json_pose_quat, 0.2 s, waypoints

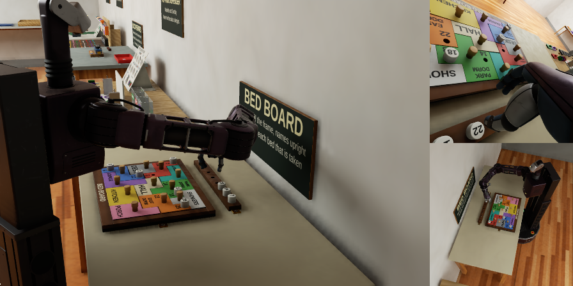R 496 -91 89, -1 0 -100, -20 98 0, 45, tips 12 11 104, 20 68 105, 5 68 105, -8 33 56, -18 33 50. Base. Camera -529 -1068 641, 69 65 -32, 68 -73 0
{"arm": {"position": [0.496, -0.091, 0.089], "rotation": [0.006, 0.100, -0.995, 0.000], "gripper": 0.045, "thumb": [0.012, 0.011, 0.104], "index": [0.020, 0.068, 0.105], "middle": [0.005, 0.068, 0.105], "ring": [-0.008, 0.033, 0.056], "little": [-0.018, 0.033, 0.050]}, "base": [0.000, 0.000, 0.000]}

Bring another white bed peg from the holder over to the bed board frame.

{"arm": {"position": [0.510, -0.124, 0.077], "rotation": [0.004, 0.103, -0.995, 0.001], "gripper": 0.044}}
